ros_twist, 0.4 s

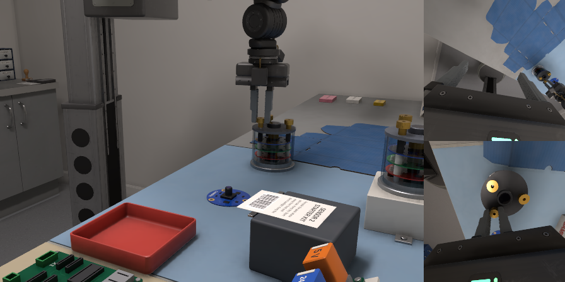R 460 -354 939, 0 0 -100, 99 -12 0, 18. L 626 90 1248, 0 0 -100, 0 -100 0, 110. Base. Camera 515 -1281 1130, -17 95 -26, 98 18 1

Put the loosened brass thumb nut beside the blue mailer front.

right_twist: {linear: {x: 0.001, y: -0.001, z: 0.008}, angular: {x: 0.01, y: 0.01, z: 1.55}}
right_gripper: {position: 0.013}
left_twist: {linear: {x: 0.000, y: 0.000, z: 0.000}, angular: {x: 0.00, y: 0.00, z: 0.00}}
left_gripper: {position: 0.110}
cmd_vel: {linear: {x: 0.000, y: 0.000}, angular: {z: 0.000}}
